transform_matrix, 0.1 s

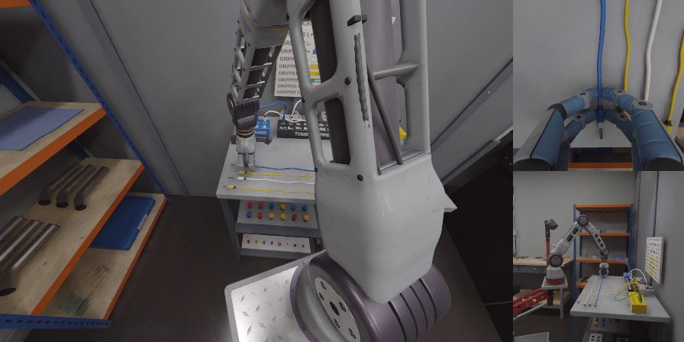R 758 52 15, 0 -2 -100, -93 37 -1, 3, tips 18 -7 147, 18 12 147, -18 16 146, -18 -11 147. Camera 286 166 501, 64 -20 -74, -30 -95 0
matrix: -0.373 -0.928 0.004 0.758 -0.928 0.373 -0.023 0.052 0.020 -0.012 -1.000 0.015; gripper: 0.003; thumb: 0.018 -0.007 0.147; index: 0.018 0.012 0.147; middle: -0.018 0.016 0.146; ring: -0.018 -0.011 0.147

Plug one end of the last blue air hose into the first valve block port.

matrix: -0.372 -0.928 0.000 0.758 -0.928 0.372 -0.034 0.052 0.031 -0.013 -0.999 0.007; gripper: 0.000; thumb: 0.018 -0.005 0.146; index: 0.018 0.010 0.146; middle: -0.018 0.016 0.147
